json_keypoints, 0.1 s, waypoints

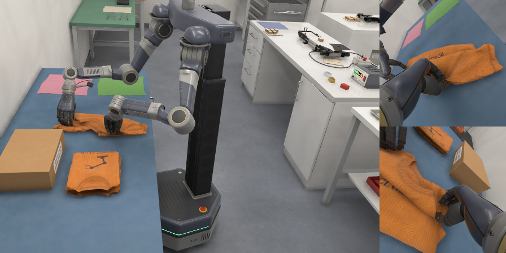R 585 -83 820, 1 -1 -100, 35 94 0, 30, tips 15 25 125, 21 69 125, 4 70 125, -12 69 122, -27 72 109. L 392 71 818, 0 0 -100, 1 100 0, 0, tips 14 -45 121, 17 -59 125, 5 -55 124, -12 -52 122, -27 -54 109. Base. Camera 691 1473 1727, -38 -77 -52, -91 40 7
{"right": {"points": [584.1, -82.8, 940.0, 576.6, -107.0, 820.0, 594.2, -59.9, 820.0], "thumb": [14.9, 24.5, 124.7], "index": [21.3, 69.3, 125.1], "middle": [3.6, 70.4, 125.2], "ring": [-12.5, 69.3, 121.8], "little": [-27.3, 71.6, 109.4]}, "left": {"points": [392.2, 70.8, 938.3, 392.3, 81.0, 818.3, 392.2, 61.0, 818.3], "thumb": [13.8, -44.6, 121.4], "index": [16.6, -59.0, 125.1], "middle": [4.6, -55.3, 123.6], "ring": [-12.4, -52.5, 121.7], "little": [-27.2, -54.2, 109.3]}, "base": [0.0, 0.0, 0.000]}

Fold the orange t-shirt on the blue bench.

{"right": {"points": [585.3, -83.4, 938.2, 580.0, -97.6, 818.2, 590.6, -69.2, 818.2], "thumb": [16.7, 45.1, 118.8], "index": [20.3, 58.7, 123.3], "middle": [4.4, 64.8, 124.3], "ring": [-12.5, 64.9, 121.8], "little": [-27.3, 67.2, 109.4]}, "left": {"points": [392.5, 70.6, 937.7, 392.6, 80.9, 817.7, 392.5, 60.9, 817.7], "thumb": [20.8, -74.9, 103.5], "index": [20.1, -36.0, 115.0], "middle": [5.0, -47.7, 119.7], "little": [-27.1, -54.2, 109.3]}, "base": [0.1, 0.2, 0.000]}
